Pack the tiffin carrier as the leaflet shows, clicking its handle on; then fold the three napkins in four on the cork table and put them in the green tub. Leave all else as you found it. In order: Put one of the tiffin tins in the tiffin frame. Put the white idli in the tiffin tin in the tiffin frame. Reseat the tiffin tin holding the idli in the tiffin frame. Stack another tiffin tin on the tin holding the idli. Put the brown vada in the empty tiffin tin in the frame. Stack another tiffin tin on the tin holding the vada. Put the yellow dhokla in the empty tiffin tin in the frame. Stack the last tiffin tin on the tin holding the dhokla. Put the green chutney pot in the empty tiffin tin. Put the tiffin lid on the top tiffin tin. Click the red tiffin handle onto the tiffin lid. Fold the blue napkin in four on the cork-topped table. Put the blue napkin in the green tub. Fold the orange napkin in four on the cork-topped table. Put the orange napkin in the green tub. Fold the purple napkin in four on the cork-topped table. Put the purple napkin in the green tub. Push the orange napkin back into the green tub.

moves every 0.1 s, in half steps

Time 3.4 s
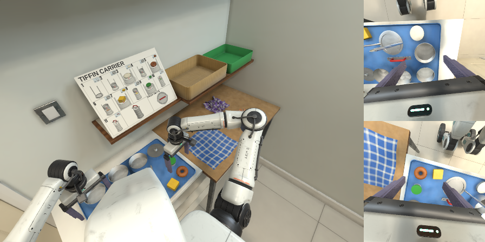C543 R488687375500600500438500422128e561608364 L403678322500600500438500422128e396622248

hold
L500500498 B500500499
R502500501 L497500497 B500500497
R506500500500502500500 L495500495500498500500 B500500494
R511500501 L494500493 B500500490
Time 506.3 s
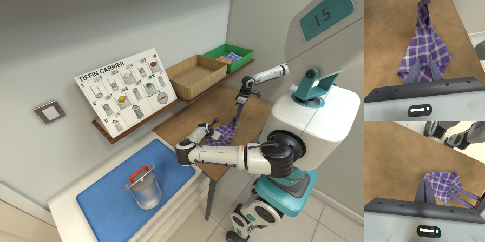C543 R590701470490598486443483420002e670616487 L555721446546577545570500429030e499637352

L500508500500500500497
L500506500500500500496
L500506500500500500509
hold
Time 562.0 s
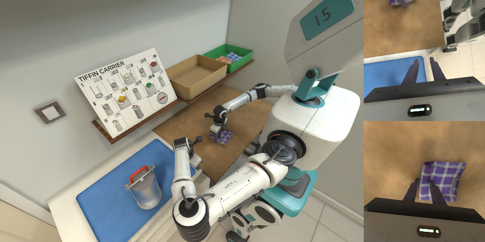C543 R552723439504600504565494576038e616646469 L510697374522595522570500429038e502614287

R503504503500500500494
R505504505
R506504507502500500495
R506504507
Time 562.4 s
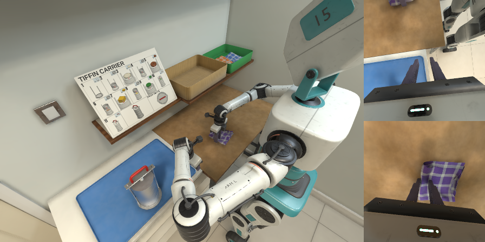C543 R552723440503600504565495576027e617646470 L510697374522595522570500429038e502614287

R506504507500500498495
R508504508
R508504506502500500495
R508504508
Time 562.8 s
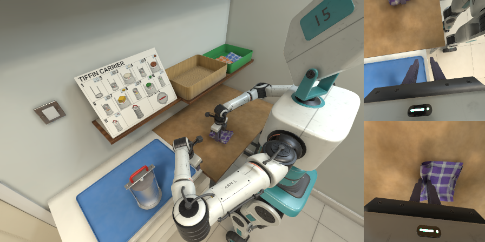C543 R553723441504600505565494576018e618646470 L509697374522595522570500429038e502614287

R506504509500500500495
R508504508
R508504508500500498496
R508504508
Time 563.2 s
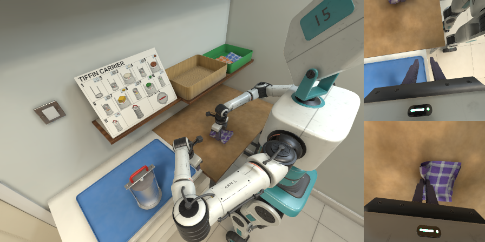C543 R554723442503600504564494576009e619646471 L510697374522595522570500429038e502614287

R506504509500500500497
R505504505
R505506503502502500497
hold
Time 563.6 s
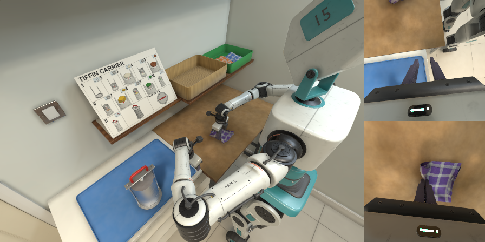C543 R555723443503600505565494576003e620646472 L510697374522595522570500429038e502614287

R502504501500500498500
hold
hold
R505494505500500500504
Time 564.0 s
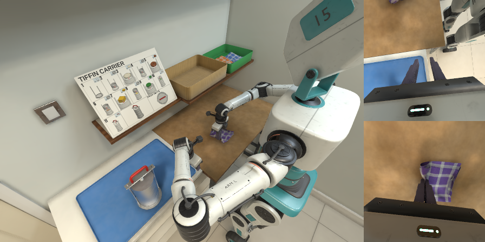C543 R555723443504600504565494576003e619646472 L510697374522595522570500429038e502614287

R508482506
R511466510498500500500
R512452514
R514446515497498503500
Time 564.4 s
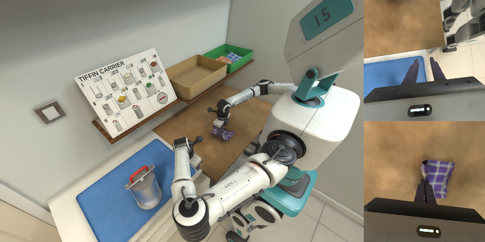C543 R557716445503600504565495576003e622643475 L510697374522595522570500429038e502614287

R518444516497496503500
R521444517498492500500
R522446515498488500500
R524446515498486500500
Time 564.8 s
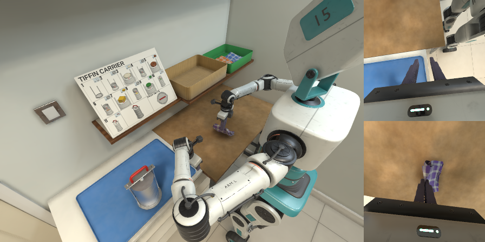C543 R561703449501600502560498580003e628637480 L509697374522595522570500429038e502614287

R527446516498486500500
R525448518496486501500
R525450518498486499500
R528452520500482498500
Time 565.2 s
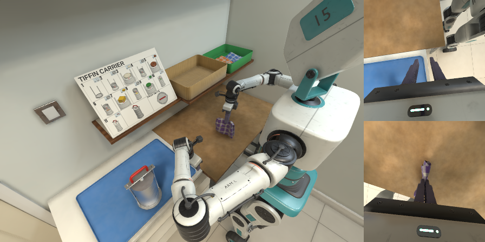C543 R567691452500600500551500586003e635631484 L510697374522595522570500429038e502614287

R530454519500480500500
R530456521500480500500
R531458523500478498500
R531458523500478498500
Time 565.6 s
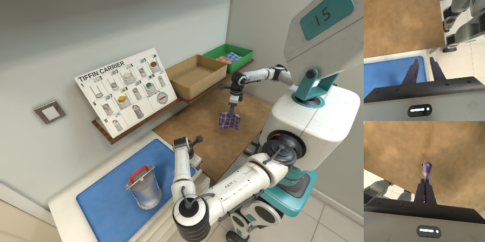C543 R574681457500600500536500593003e642626487 L510697374522595522570500429038e502614287

R530458521500478500500
R528460520500480500500
R523466519500484498500
R516476515500488498500
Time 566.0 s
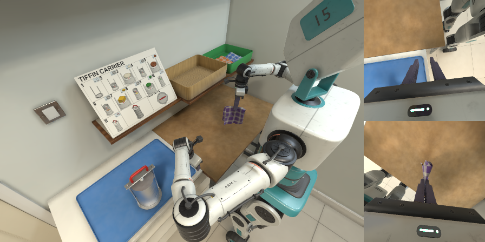C543 R580673462500600500522500598003e649621488 L510697374522595522570500429038e502614287

R510486508500492500500
R505492503500496500500
R502498501
hold
